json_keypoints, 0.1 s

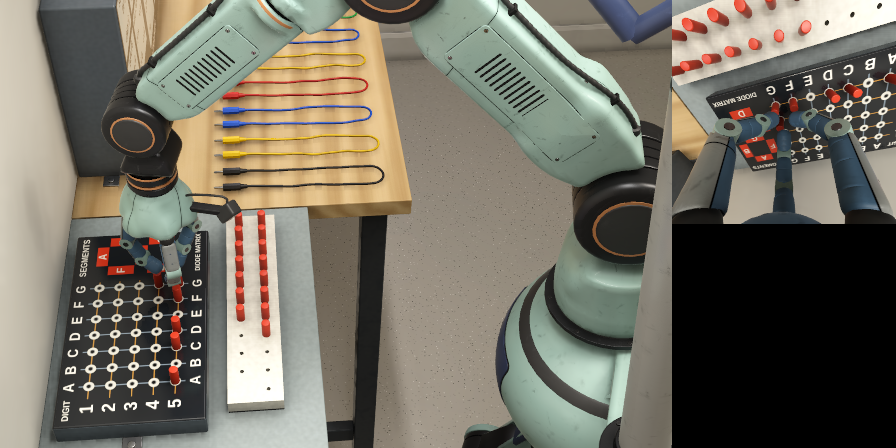R 507 84 78, 0 0 -100, 40 92 0, 15, tips 0 -15 146, 14 7 146, -13 8 146. Base. Camera 57 838 1036, 20 -67 -72, -96 -29 1
{"arm": {"points": [507.5, 84.0, 198.1, 500.1, 68.0, 78.1, 513.9, 100.0, 78.1], "thumb": [0.0, -15.2, 145.9], "index": [13.6, 7.4, 145.8], "middle": [-13.5, 7.8, 145.8]}, "base": [0.0, 0.0, 0.000]}

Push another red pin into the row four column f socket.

{"arm": {"points": [465.9, 91.0, 198.1, 457.6, 73.7, 78.1, 472.5, 108.3, 78.0], "thumb": [0.0, -17.0, 146.2], "index": [15.1, 7.9, 146.2], "middle": [-14.8, 8.4, 146.1]}}
